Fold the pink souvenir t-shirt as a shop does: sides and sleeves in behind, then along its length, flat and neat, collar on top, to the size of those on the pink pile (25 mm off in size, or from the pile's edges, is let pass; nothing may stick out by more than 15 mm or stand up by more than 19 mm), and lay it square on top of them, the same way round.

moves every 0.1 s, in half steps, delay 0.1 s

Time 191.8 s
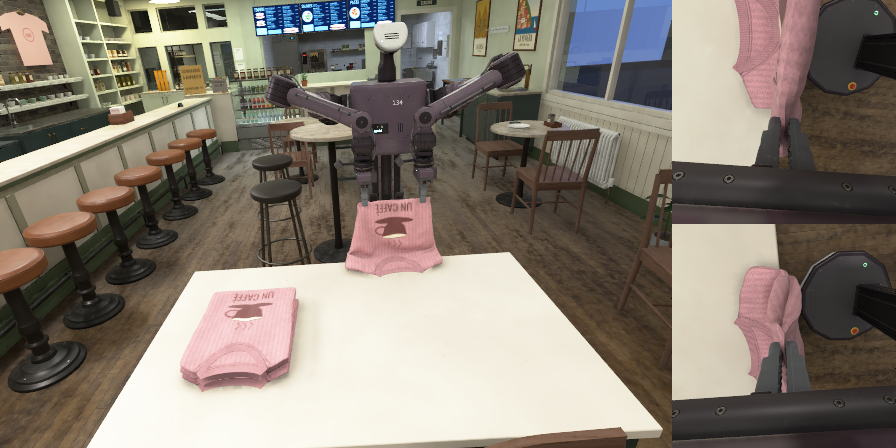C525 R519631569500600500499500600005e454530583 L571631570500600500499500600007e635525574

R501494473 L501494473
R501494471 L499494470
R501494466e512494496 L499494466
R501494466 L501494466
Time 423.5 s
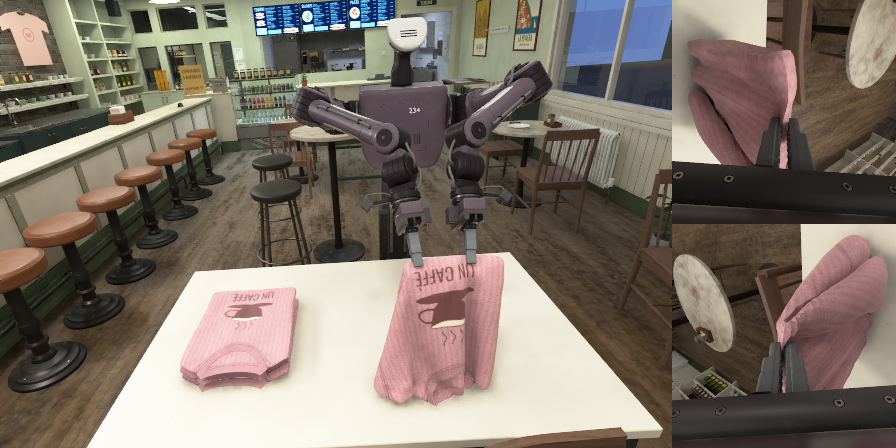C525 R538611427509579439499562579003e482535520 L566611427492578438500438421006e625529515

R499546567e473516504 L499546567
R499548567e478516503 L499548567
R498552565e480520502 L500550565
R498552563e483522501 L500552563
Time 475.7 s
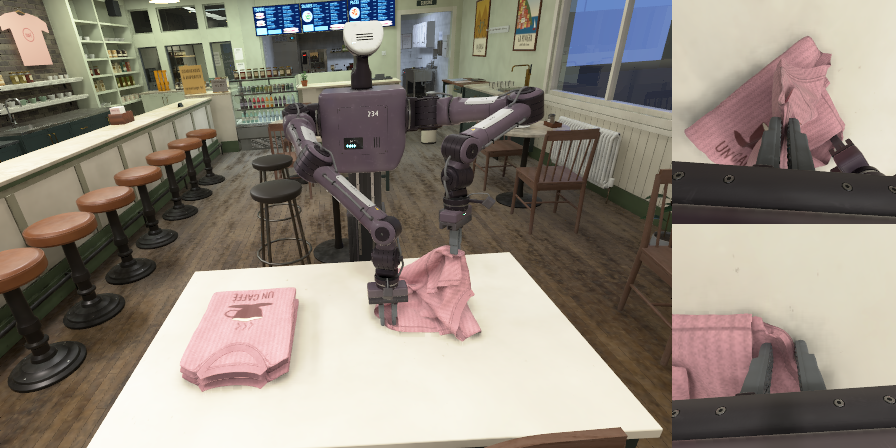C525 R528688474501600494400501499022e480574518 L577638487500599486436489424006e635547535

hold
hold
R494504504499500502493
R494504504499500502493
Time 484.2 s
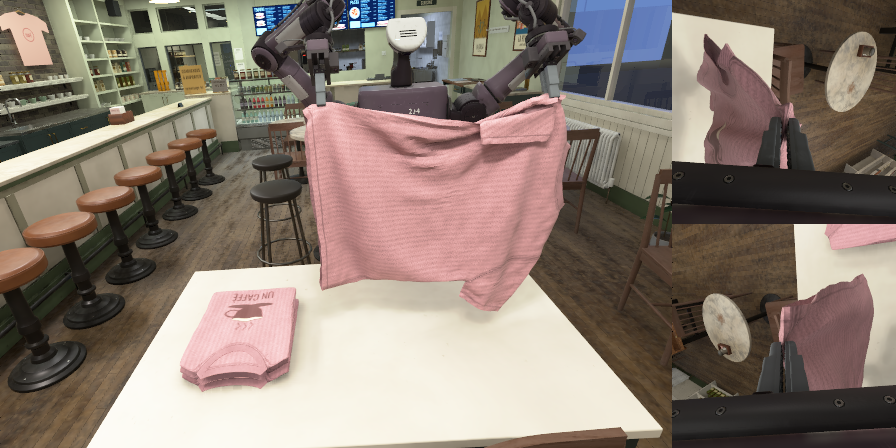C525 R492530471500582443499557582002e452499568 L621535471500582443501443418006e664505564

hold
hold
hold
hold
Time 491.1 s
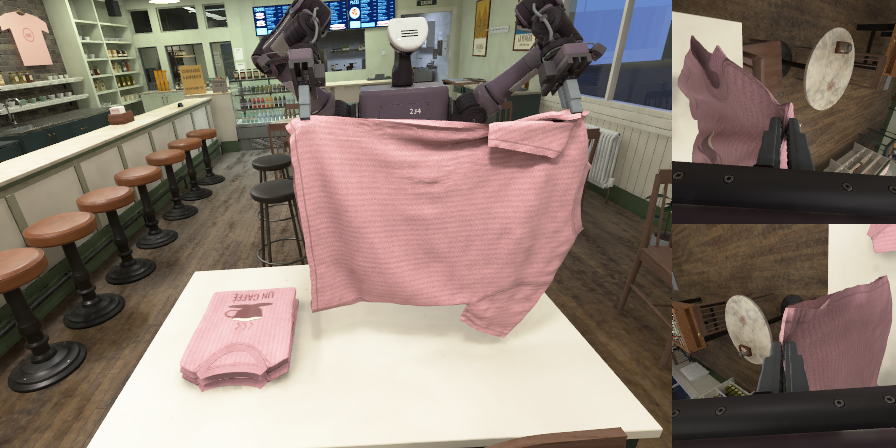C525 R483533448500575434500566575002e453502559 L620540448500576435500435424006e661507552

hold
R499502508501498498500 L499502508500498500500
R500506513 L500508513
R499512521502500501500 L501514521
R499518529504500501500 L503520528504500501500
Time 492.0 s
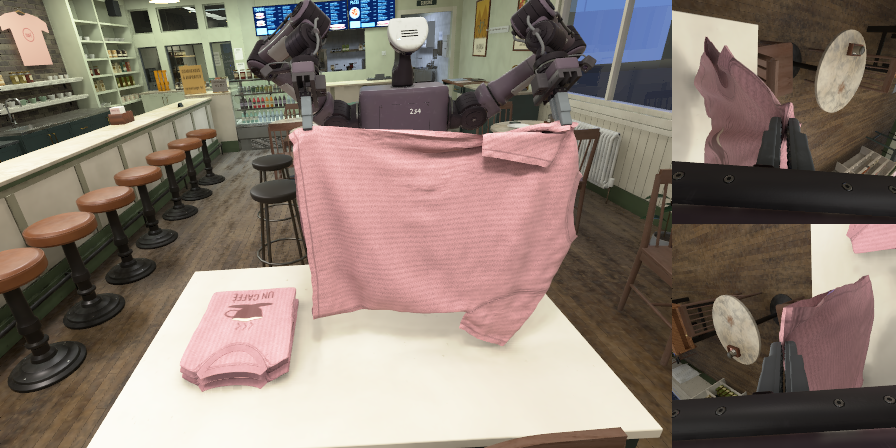C525 R484541457501579439500561579002e448505562 L621548457500579438501438421006e666511555

R500542552519500500500 L500540552519500500500e503502505
R500540552521500501500e501498503 L500540552521498501500
R498540552523500501500e504496501 L500542552523498501500
R500540552523500499500e503498497 L500540552525500500500
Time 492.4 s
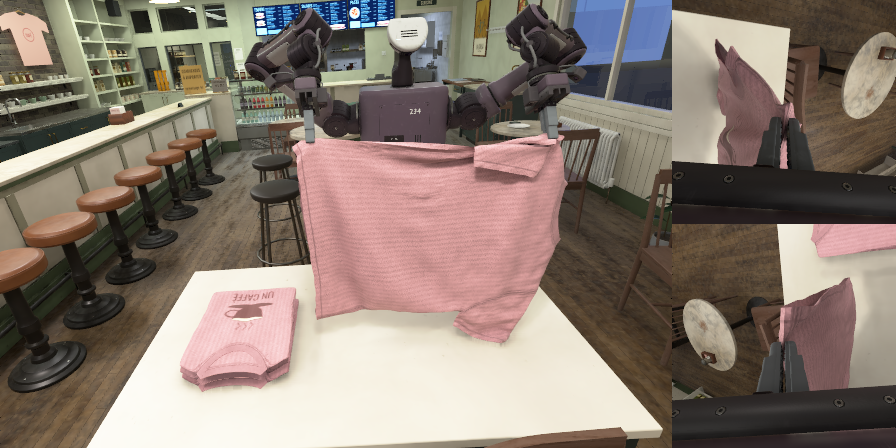C525 R483550468501587451499549587002e446507564 L621557468501587450501450413006e668512557

R500540552523500499500 L500540551523500499500
R498538552523500501500 L500538552521500501500e499496502
R500538552521500501500 L501538555521500501500e499494508
R501538555517500499500 L501536555519500500500e501496511
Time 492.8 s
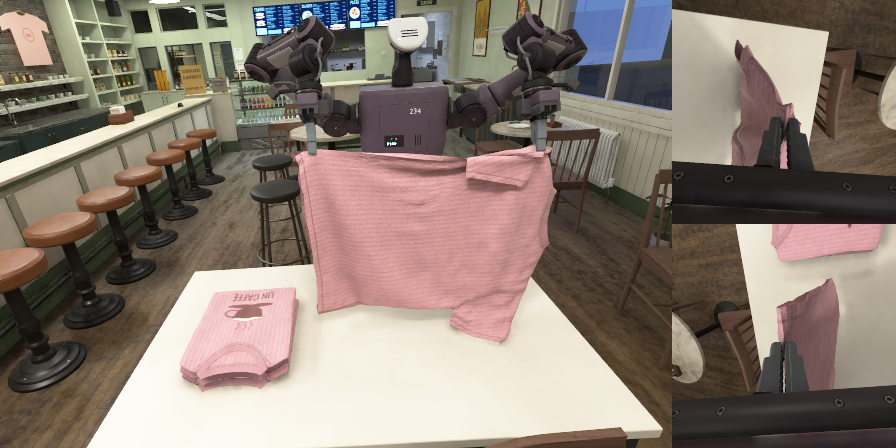C525 R483559478501594466499534594002e445507565 L621566479500594466501466406006e669513557

R500536559515500501500 L500538559516500501500e504502512
R498534558513500500500e491504514 L500534559513500500500e508504515
R498534558513500500500e492502518 L500534559511500499500e508504513
R500534559513500500500e492504516 L500534559513500500500e508506513
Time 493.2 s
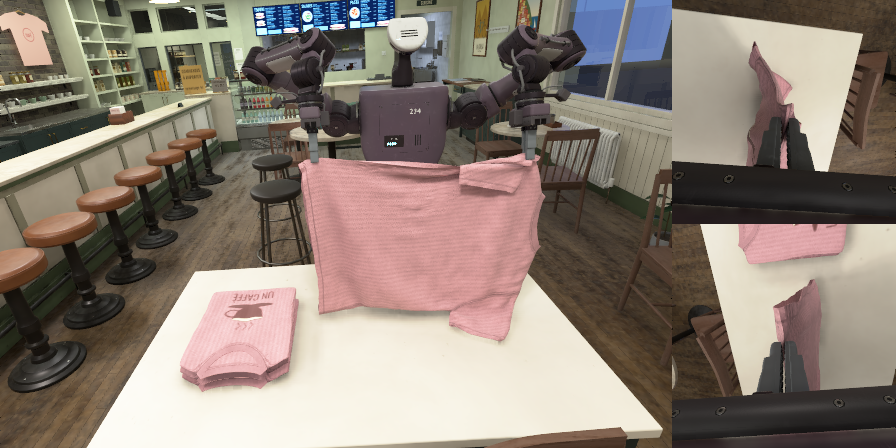C525 R483567491501597477499523597002e442509568 L621575491500597476501476403006e670514561

R500536557513500500500e492506512 L501536555515500501500e508508509
R500538552515500501500e493506508 L501540553515500501500e506510506
R498542550516500501500e494506504 L500542551515500499500e506510502
R499542548517500499500e495508503 L499542548517500499500e505508497
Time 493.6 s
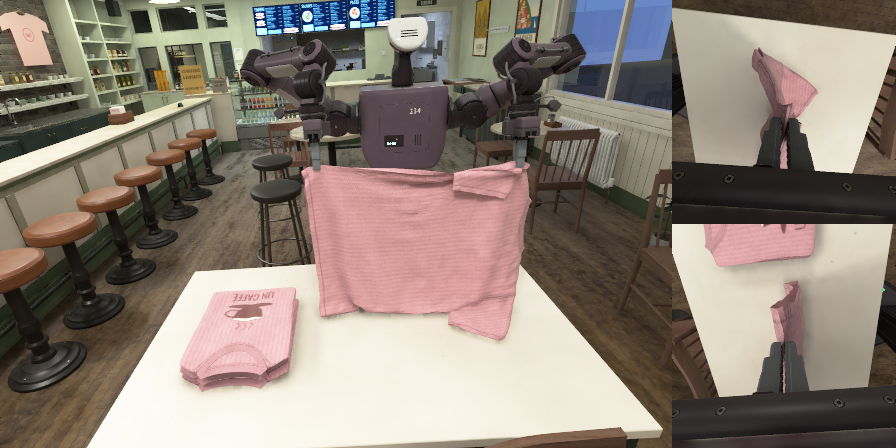C525 R483576502500599487499513599002e440511571 L621583502500599486501486401006e673516564

R500540546515500499500e494508498 L500540546516500501500e504508495
R499538542515500501500e496506494 L499538542515500501500e504510493
R499532535513500500500 L501532536513500500500
R499526527511500499500 L501526528511500499500
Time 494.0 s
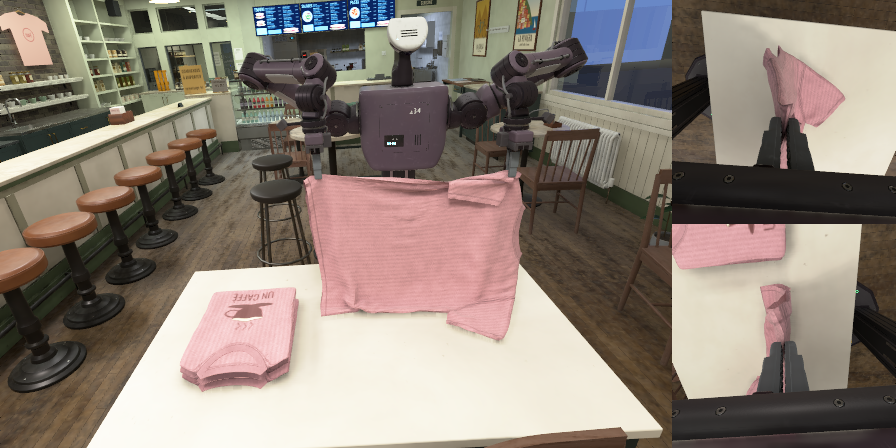C525 R483585511500600498499502600002e438513572 L620592512500600498501498400006e674519564

R500518519508500501500 L500518519508500501500
R500512513 L500512513504500499500
R501508504502500501500 L501508503
R499508496 L501508496
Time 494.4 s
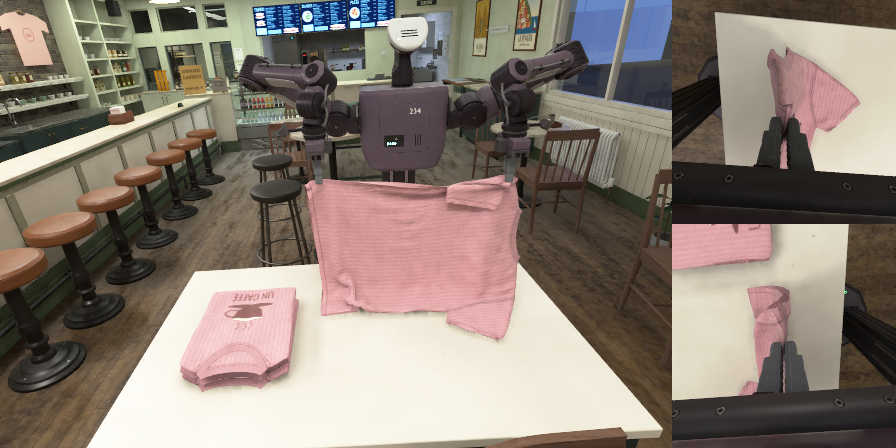C525 R483589514500600503499497600002e437514571 L620596515500600503501503400006e675520563

R498514487498500499500 L500514487e501510479
R501522479 L501522479497500501500e501520473
R501530471496500501500 L501530471496500501500e499518472
R501536465494500500500 L501534465494500500500e492508472
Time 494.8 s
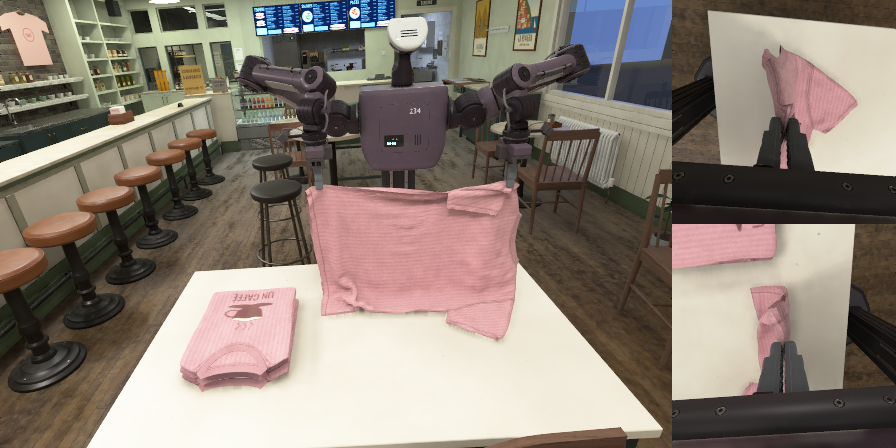C525 R483593511501600502499498600002e438515569 L620601511500600502501502400006e675523559

R501540460494500500500 L501540460494500500500
R499544458494500500500 L500544456494500500500
R499548453492500499500 L500548454492500499500
R499548453492500499500e506522458 L501548452492500499500e490518461
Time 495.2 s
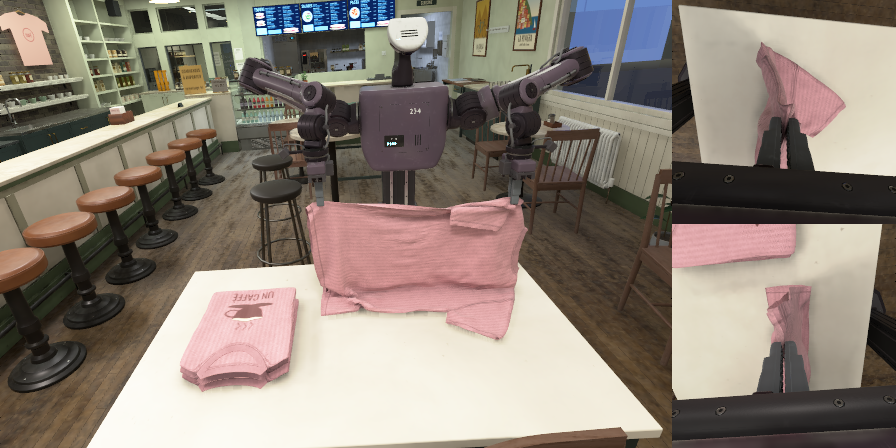C525 R484603501500600498499502600002e439516562 L621610501500600498501498400006e674524553

R499546453492500499500e504530457 L501546452492500499500e492526460
R501546452491500501500e502536456 L500546454492500499500e494530462
R500546454491500501500e504536457 L500546454491500501500e491536463
R500546454492500499500e504540461 L501546452491500501500e491532463
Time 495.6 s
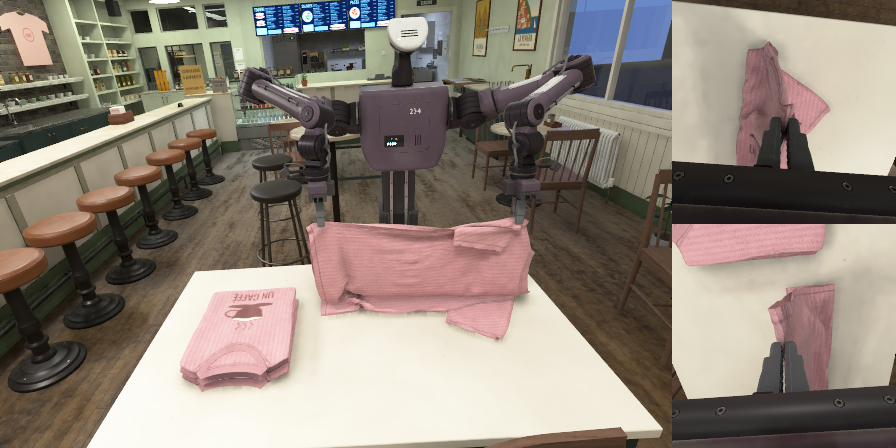C525 R484614490500600492499508600002e440522553 L621621490500600492500492400006e672529545

R499544453490500499500e502544463 L501544452492500499500e490534467
R499546451490502499500e507540465 L499544451490500499500e490538465
R499546451492502499500e512534464 L499544451489500501500e490540467
R500546454491500501500e512538464 L501546452491500501500e489540471
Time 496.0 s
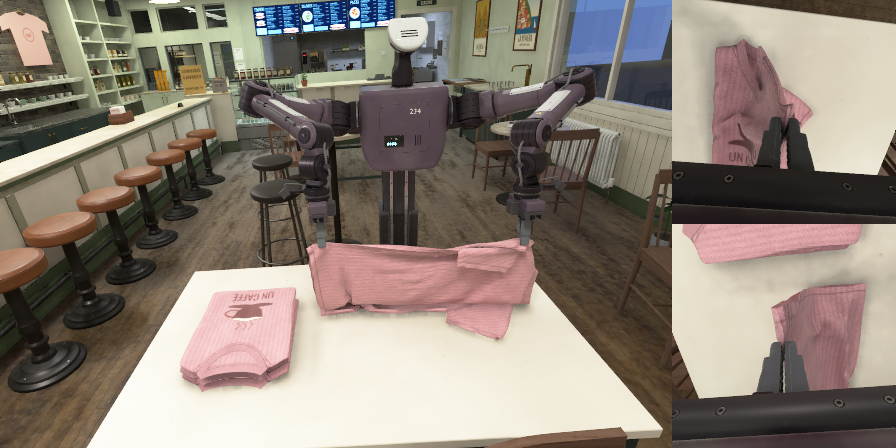C525 R484624478501599486500514599002e440531546 L621632479500599486500486401006e671537538

R500546454491500501500 L501546452492500499500e482532467
R500546456492500499500 L500544454492500499500
R499540458494500500500 L499540458494500500500
R499536464494500500500 L501536465494500500500
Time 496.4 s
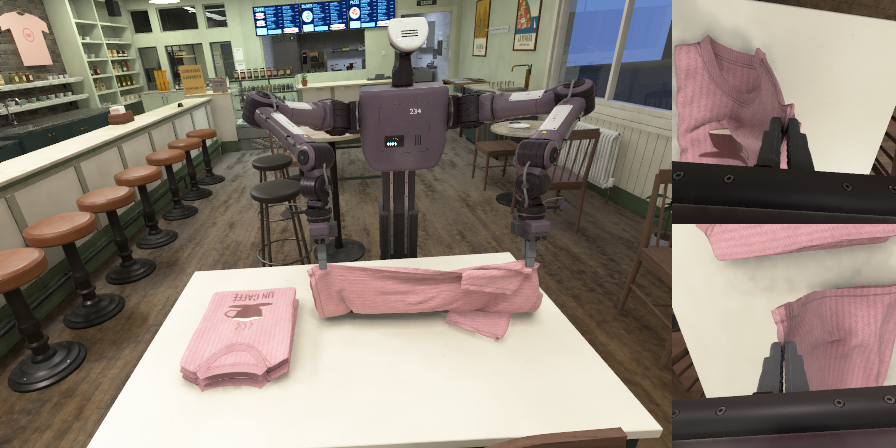C525 R484635468500598481500519598002e443537539 L621642468500598481500481402006e668544532

R499530470 L501530471
R501524479496500501500 L501522477496500501500
R501514485 L501514485
R501508492 L499508491
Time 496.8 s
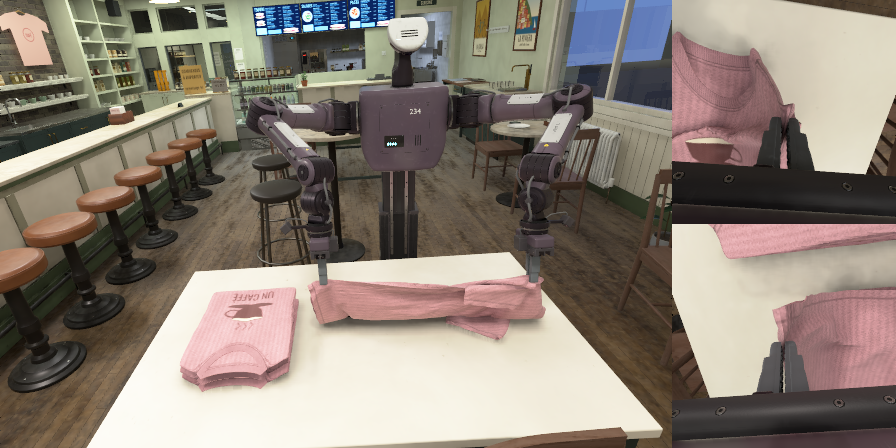C525 R484641461500598478500522598002e447541534 L621649461500598478500478402006e665547528

R499502497498500499500 L499504497498498499500
hold
R499498504
L501496503
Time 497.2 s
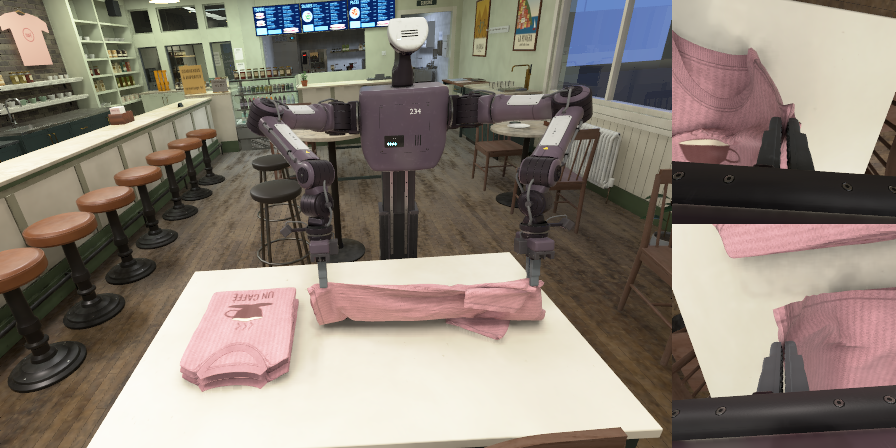C525 R484642460500597477500523597002e447542533 L621650460500597477501477403006e664548527

hold
hold
hold
R500498500 L502498501
hold
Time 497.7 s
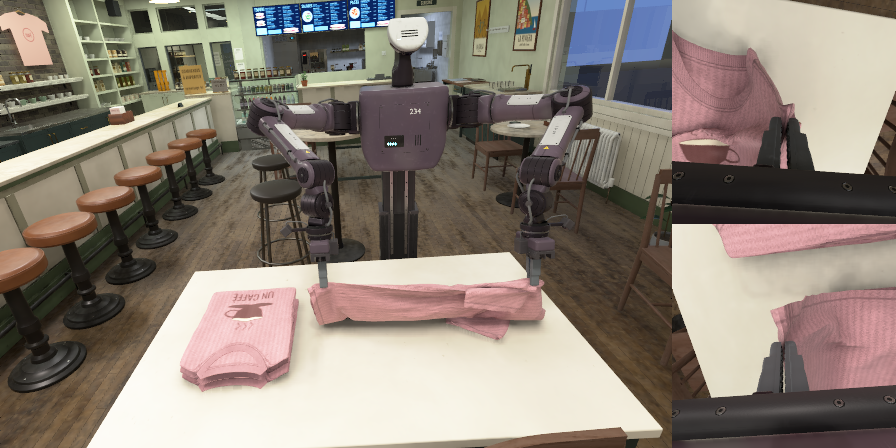C525 R484642460500597477500523597002e447542533 L621650460500597477501477403006e664548527

hold
hold
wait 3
R499504497 L500504500500502500500
R499512491 L500510494
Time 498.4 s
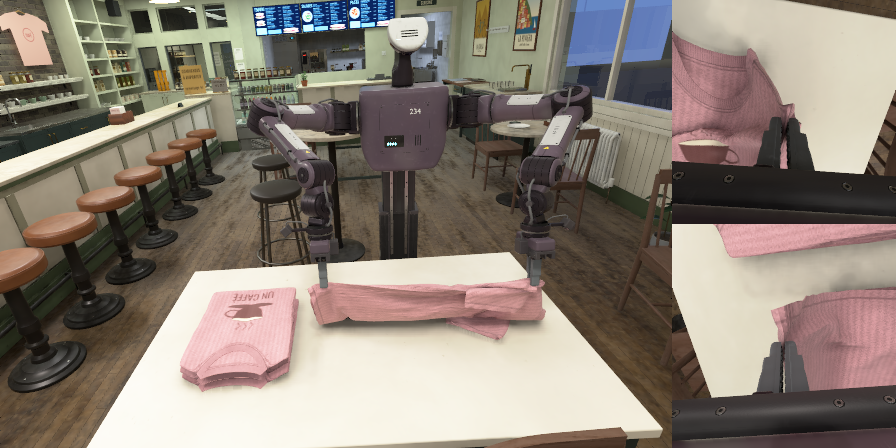C525 R484642460500597477500523597002e447542533 L621650460500597477501477403006e664548527

R499524483 L500520487e488522485
R497532476 L499530483e485530482
R497542470 L501538477e475524475
R499548464 L502542473e468522470
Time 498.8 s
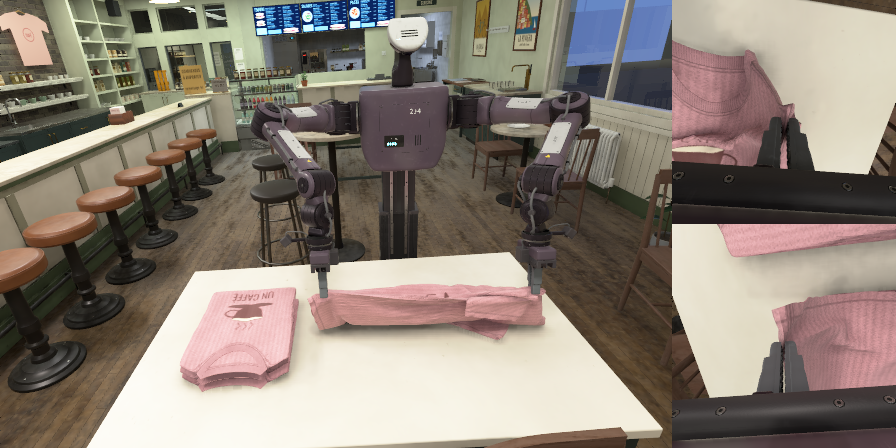C525 R484648455501597478500522597002e450545530 L621655456500597478500478403006e662551525

R498552461 L503546472e466530470
R496552461 L501548473
R498550461 L501548471
R499550464 L501550471
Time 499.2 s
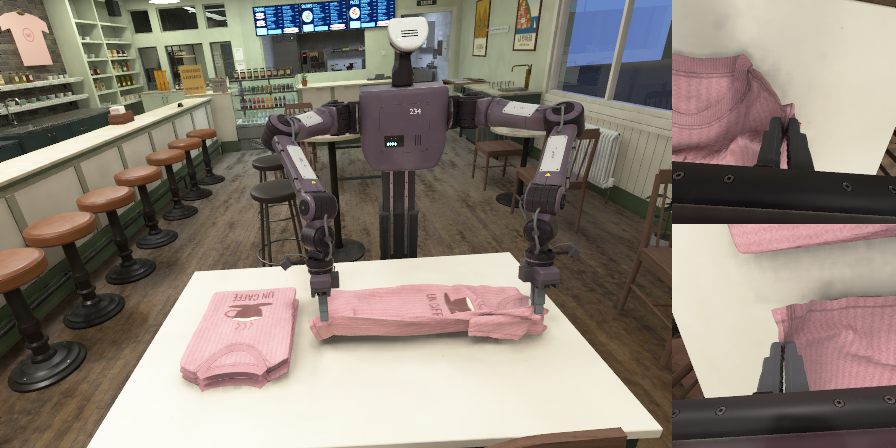C525 R483660446501598478500522598002e458552523 L621666449500597478500478403006e656557520

R499548464497500501500e552556475 L502550469498500499500
R499548464e557562481 L502550469
R497552465497500501500 L501546471496500499500
R496552467 L502542473
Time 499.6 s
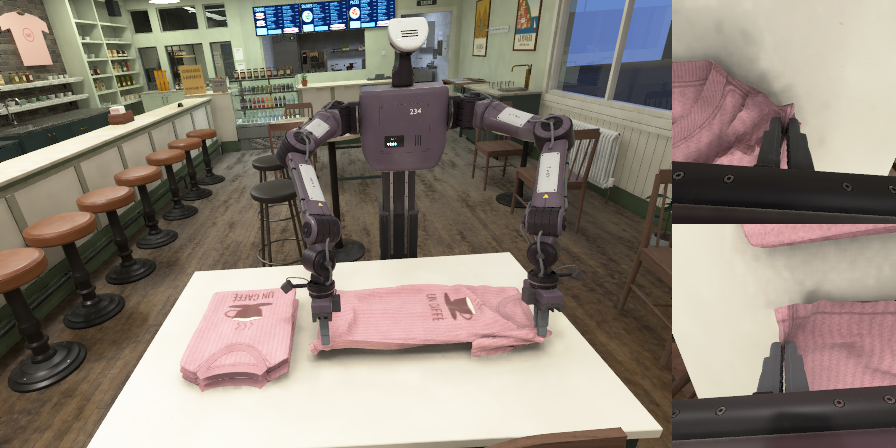C525 R483672437500597477500523597002e469564518 L622678442500597477500477403006e648565515

R497550472 L502532480
R497542478e599578501 L501522485
R499528485496502501500e577564509 L501512492
R503512491496500501540e549548512 L501504496498500499538
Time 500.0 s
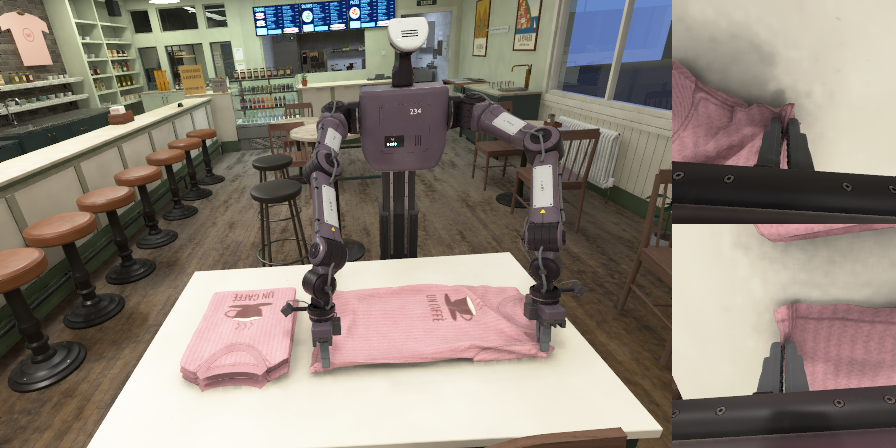C525 R483683430500597477499523597002e486579516 L622685437500597476500476403006e641571512

R502504501498500499540e524530510 L500500500
R499498508498500499540e509514505 L499500504500500500500
R497496509498500499540e503508503
R497496509500500500538e502504501
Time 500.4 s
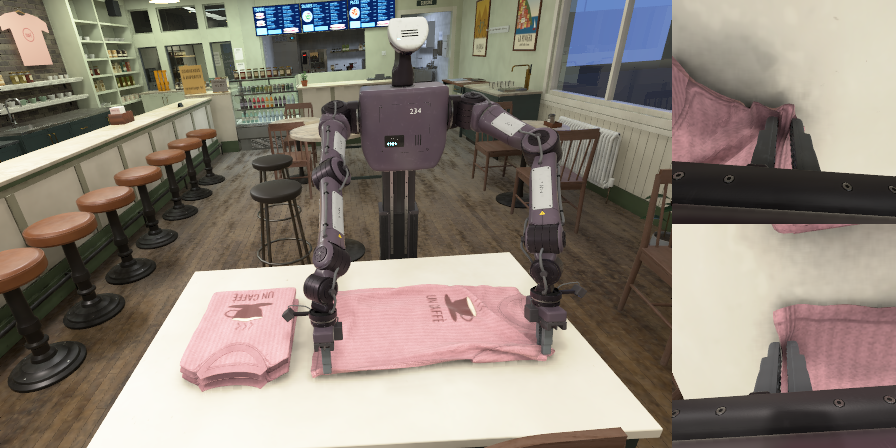C525 R484685429501597476500524597013e492585518 L622685436500597476500476403020e639572512

hold
hold
hold
hold
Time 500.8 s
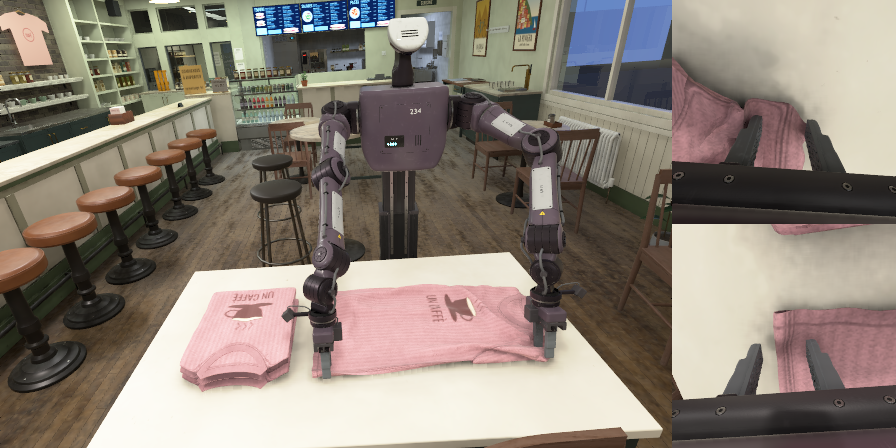C525 R483685429501597476499524597044e492584517 L622685436500597476500476403044e639572512

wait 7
R498496512
R498494514 L499498504
hold
hold
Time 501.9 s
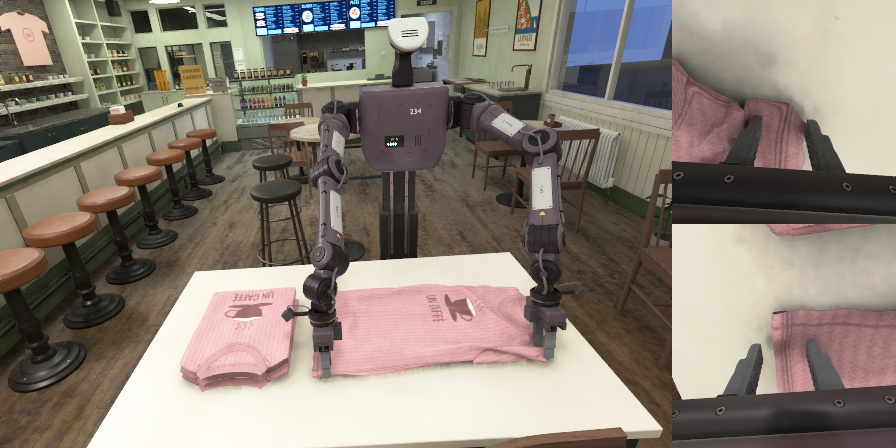C525 R483685429501597476499524597044e491583517 L622685436500597476500476403044e639572512

hold
R499486510500500500503 L499490504500500500503
R499474510502500501500 L499482504
R499458510 L499470504503500499500
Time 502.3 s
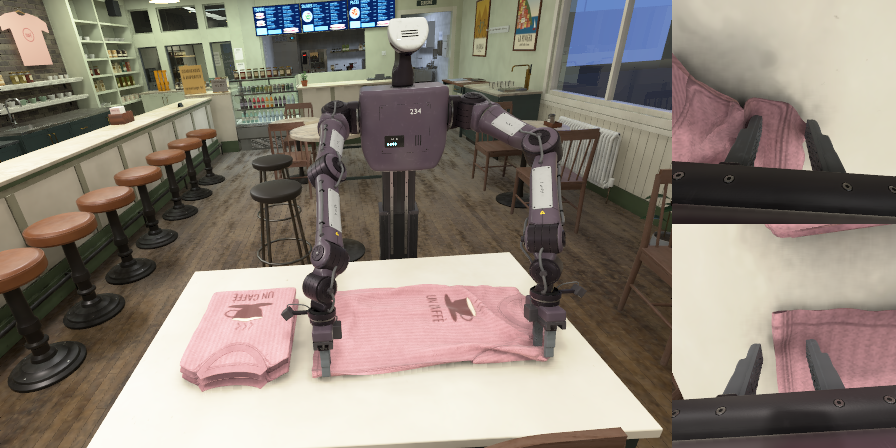C525 R483683429501597476499524597044e489581517 L622684437500597476500476403044e640572512

R501448511504500501500e488468492 L501462504504500499500
R498444512508502501500e506478494 L501454504
R499450521510502501500e510488495 L500454506504498499500
R499454535513500500500e491476495 L503456511511498499500
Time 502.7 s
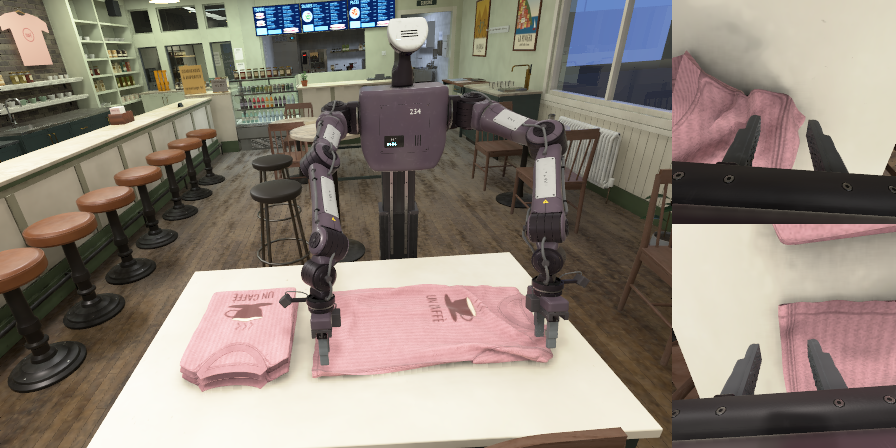C525 R483673430500598480500520598047e485573515 L622676437500598478500478402047e642567512

R497464554517500499500 L506458521516500501500
R496466570516500501500 L509460530518500502500
R498472583515500501500 L514464540519500500500
R496478587513500498500 L517470545515500499500
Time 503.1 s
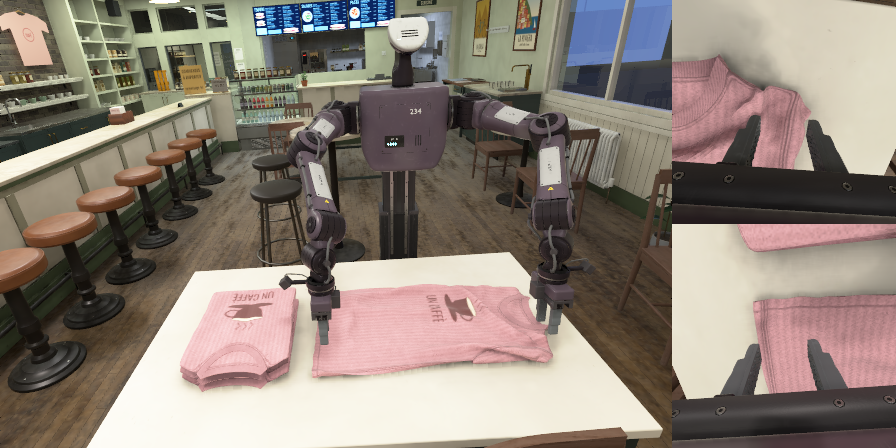C525 R483665441499600491499509600047e476564515 L624668441500600490501490400047e643562512

R496486581513500500500 L517476544513500500500
R499494561510500501500 L512484533511500499500e497490497
R499498540506500500500 L508490521508500501500e491492497
R499500521 L504496512
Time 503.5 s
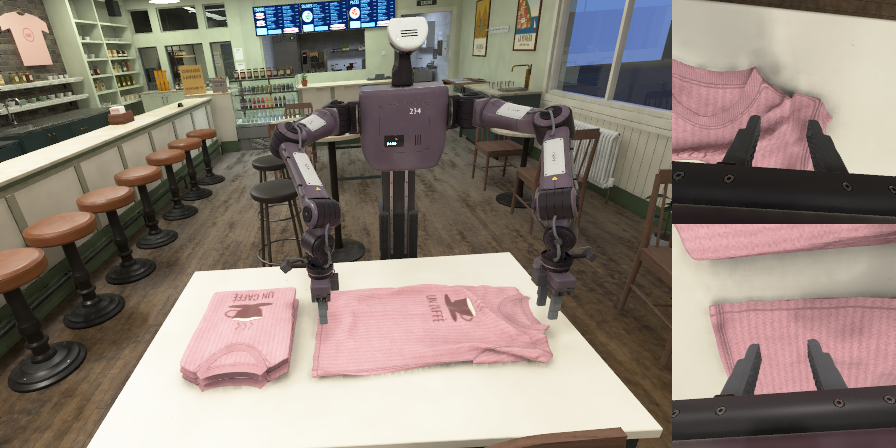C525 R483663456499600499499501600047e464558520 L627663449500600499501499400047e646558513

hold
hold
hold
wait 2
R500500500 L499498502
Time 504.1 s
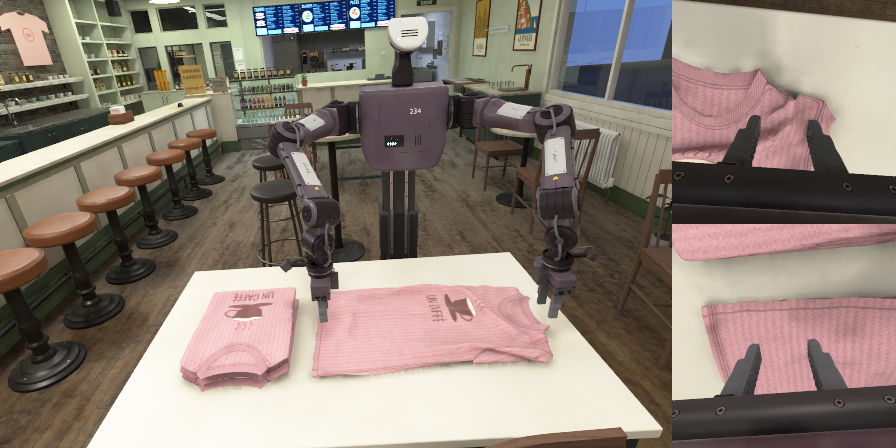C525 R482663457499600500500500600047e462557521 L627663450500600500501500400047e646557513

R501502498
hold
hold
hold
R497506503 L499506504
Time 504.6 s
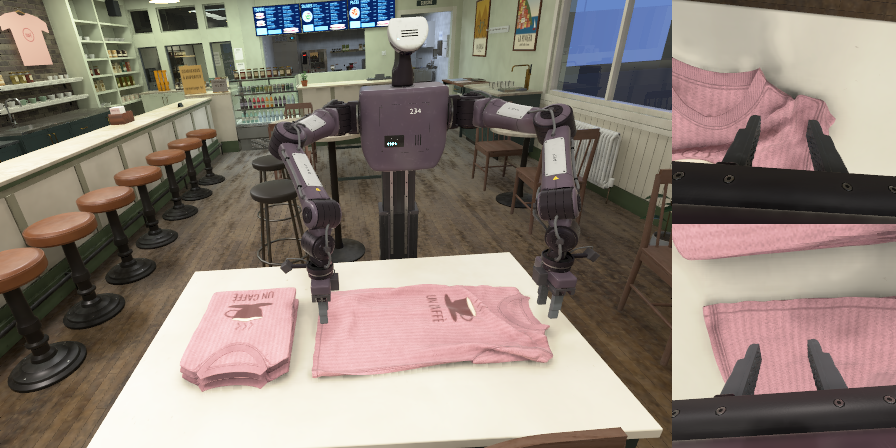C525 R483663457499600500499500600047e463558520 L627663450500600500501500400047e646557513

R496516501 L497516503
R494530498 L495530503
R493540496500500500497 L495538503500502500497
R492546497 L495544503498502499497
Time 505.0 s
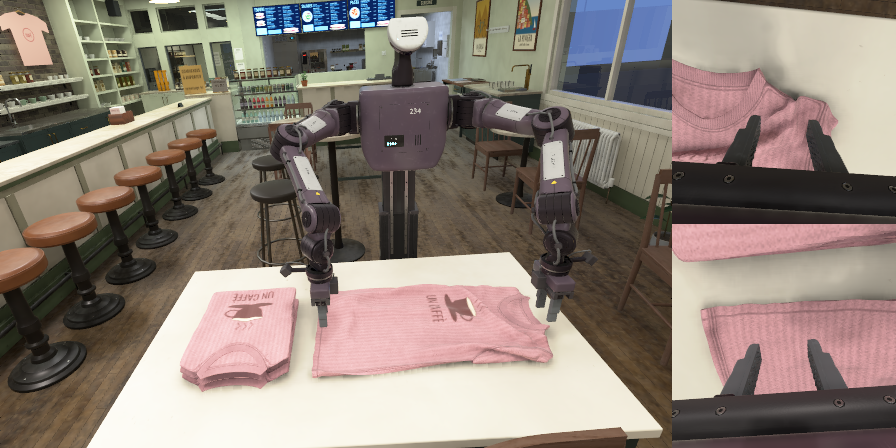C525 R482667456499600500500500600047e464560520 L627667450500600500501500400047e645560513

R491546497 L495544503
R491544497 L492542504
R491540497501500498500 L494540504
R492530499 L495532503500500500500
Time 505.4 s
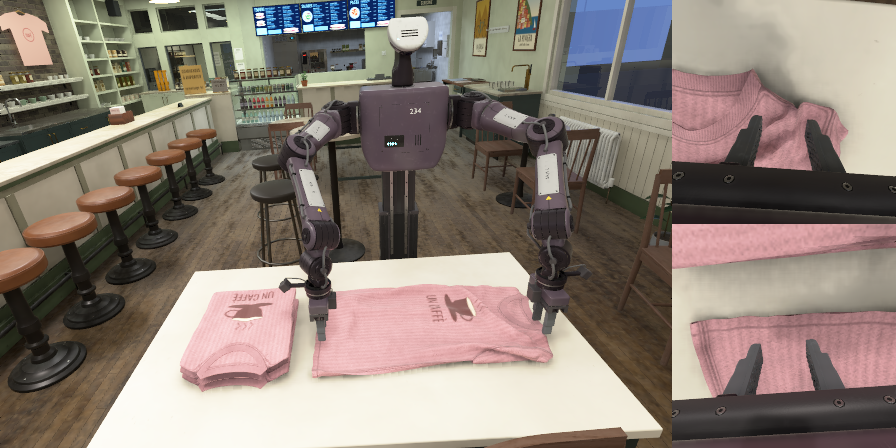C525 R480678455500600500499500600044e469568518 L625677450500600500500500400044e641566512

R496522501 L497522503
hold
hold
R499496504
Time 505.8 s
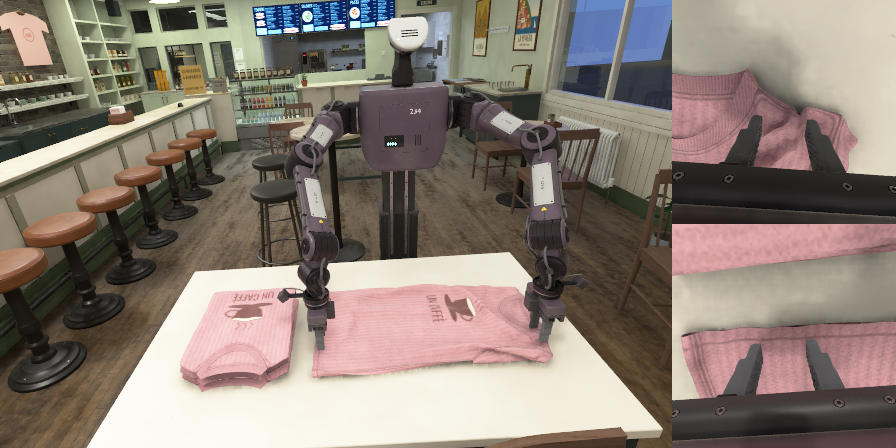C525 R479683454500600501499499600044e473573518 L625683450500600500500500400044e638570511

L501498503
hold
hold
hold
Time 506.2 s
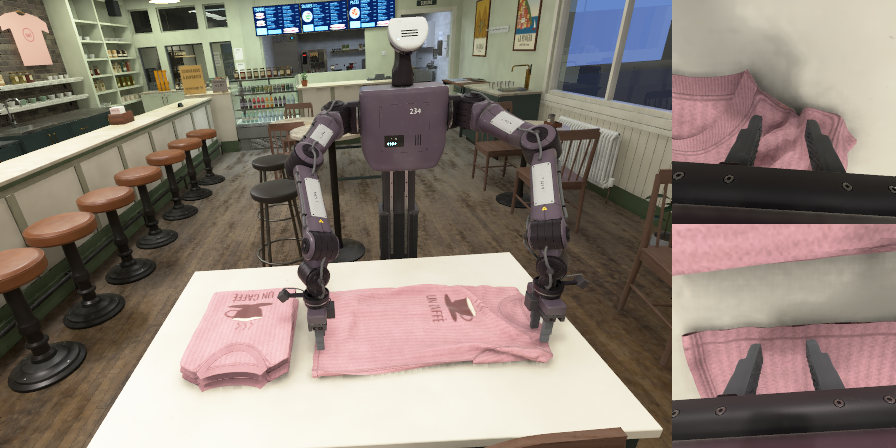C525 R479683454500600501500499600044e474573518 L625683449500600500500500400044e638570511

hold
R500498506
R499498508
hold
hold
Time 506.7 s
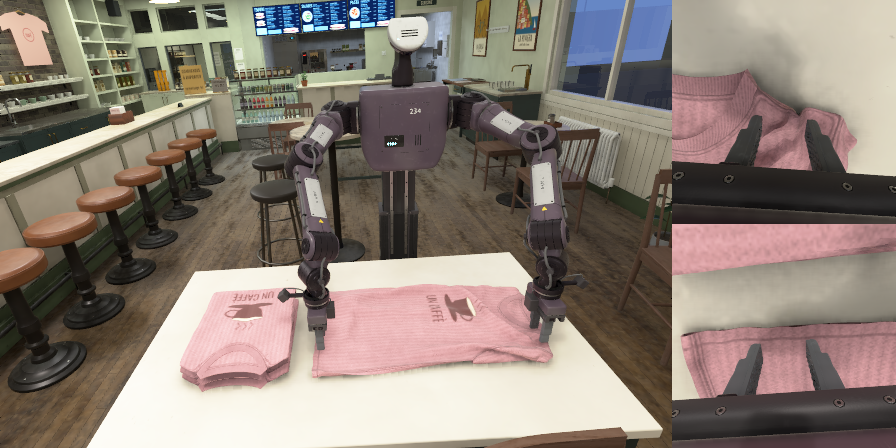C525 R479683454500600501500499600044e473573518 L625683449500600500500500400044e638570511

hold
R501504504 L501504504
R501516504 L501514504
R501524504 L499522504
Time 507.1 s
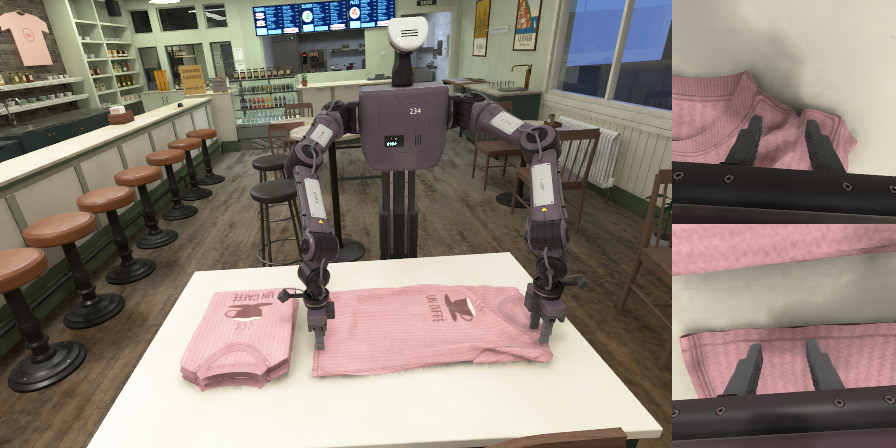C525 R479684454500600501500499600044e473573518 L625684449500600500500500400044e638570511

R499526504 L499524504
R499520504 L499518504
R499512508 L501510504
R499510508
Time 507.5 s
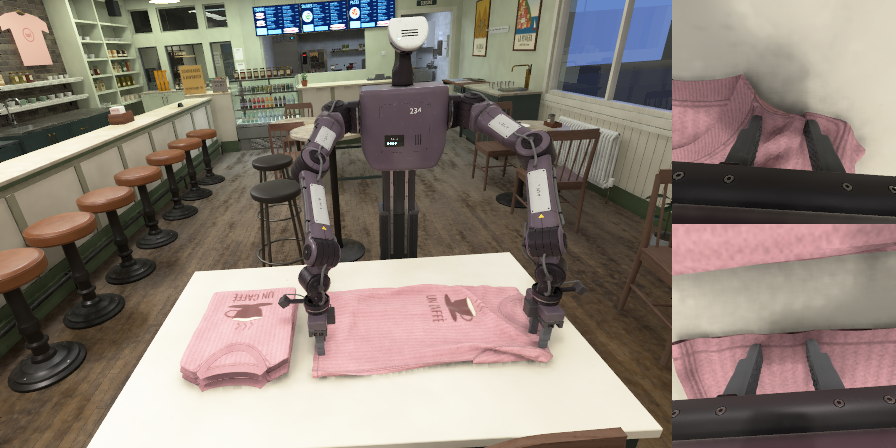C525 R479688454500600500500500600044e477577518 L625688450500600500500500400044e635574511

R499508508
hold
R499506508 L501504504
hold
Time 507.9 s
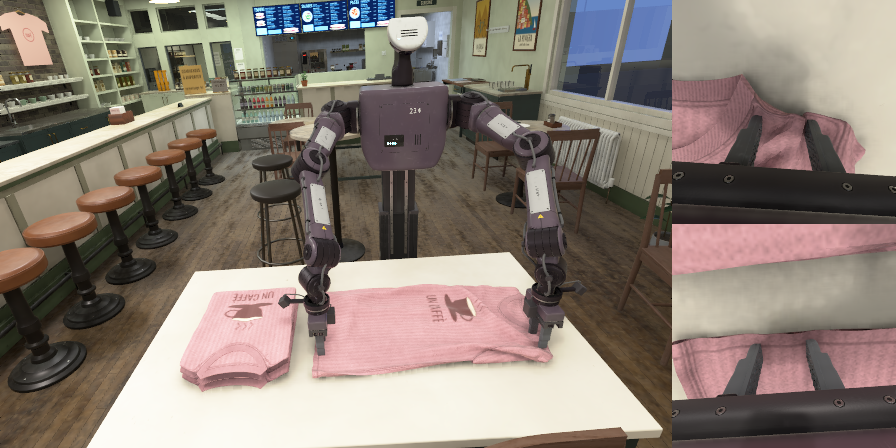C525 R479688454500600500500500600044e478577518 L625688450500600500500500400044e634574511

hold
R499504508500500500492 L501502504501500498492
hold
hold
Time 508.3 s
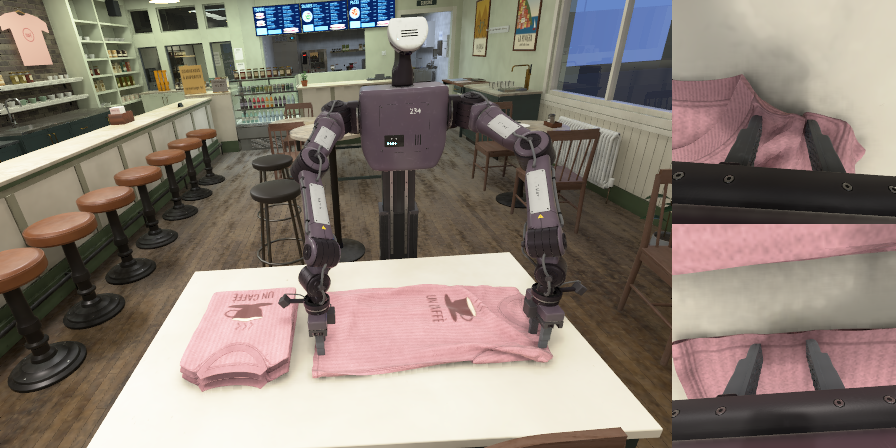C525 R479688454500600500500500600044e477577518 L625688450500600500500500400044e634574511

L501504504
hold
hold
R500506506500500500492 L501502504500500500492
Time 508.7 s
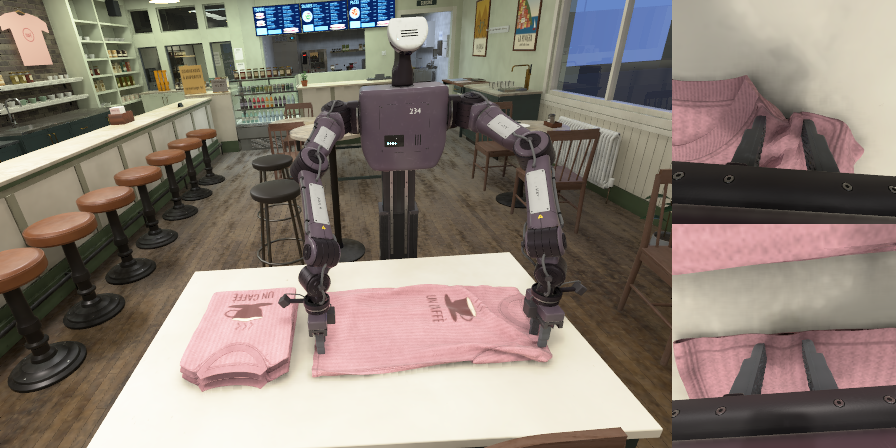C525 R479688454500600500500500600036e477577518 L625688449501600500500500400036e634574511

hold
R499504508 L499504504
hold
R500504506500500500492 L501504504500500500492
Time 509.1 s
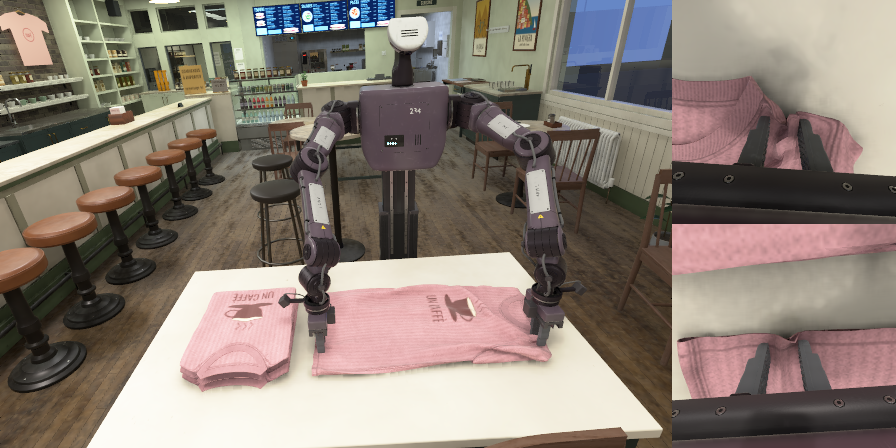C525 R479688454500600500499500600028e476577518 L625688449500600500500500400028e634574511

hold
hold
hold
R500504506502500501493 L501504504500500500493
hold
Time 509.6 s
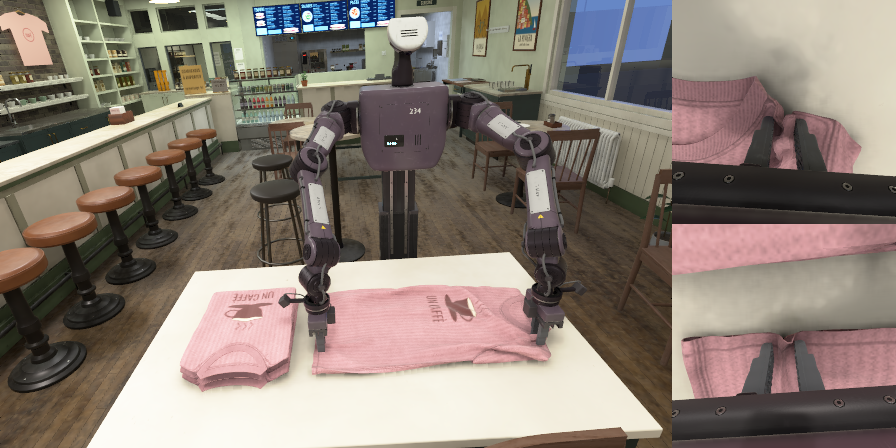C525 R479688454500600500499500600021e476577518 L625688449500600500500500400021e634574511

hold
hold
R500504506500500500493 L501506504500500500493
R500504506500500500493 L501504504500500500493
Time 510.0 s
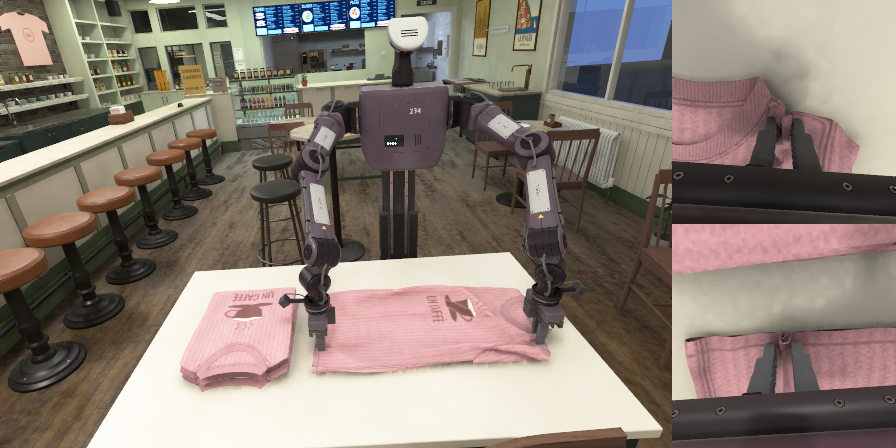C525 R479688454500600500499500600015e477577518 L625688449500600500500500400014e634574511

hold
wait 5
R500506506
hold
hold
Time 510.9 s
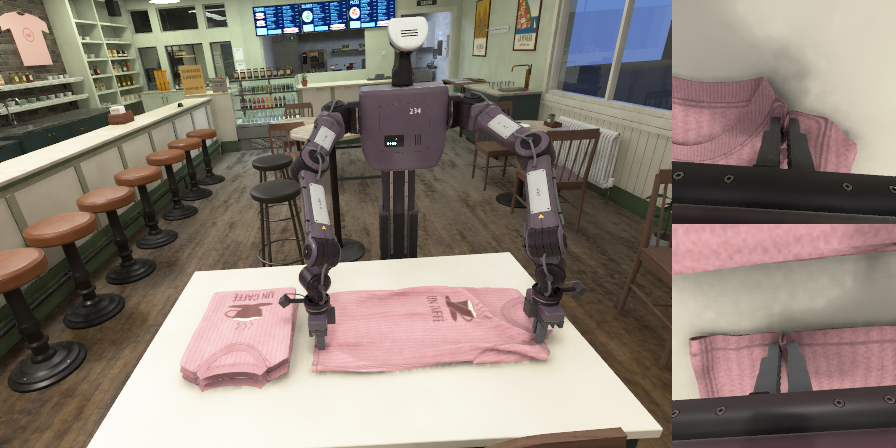C525 R479688454500600500500500600006e477577518 L625688449500600500500500400006e635574511

R500504506
hold
hold
R500506506
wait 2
R500504506
